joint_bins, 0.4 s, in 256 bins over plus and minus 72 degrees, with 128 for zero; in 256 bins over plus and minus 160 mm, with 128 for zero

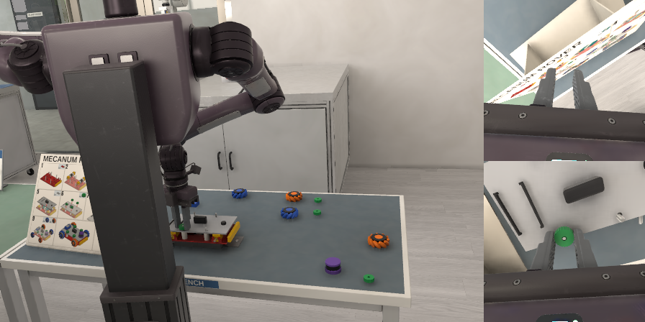R joints 60 16 -109 107 -72 -36 27, 245 -17 877, 0 0 -100, -46 -89 0, 24. L joints 127 65 -125 128 -80 10 92, 373 274 1132, 0 0 -100, -84 -54 0, 22. Torso joints 884. Base. Camera -987 -319 1482, 94 8 -32, 6 -99 -9

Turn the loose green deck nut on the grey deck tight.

125 130 132 127 126 127 204 0 128 128 128 128 128 128 128 51 128 128 128 128
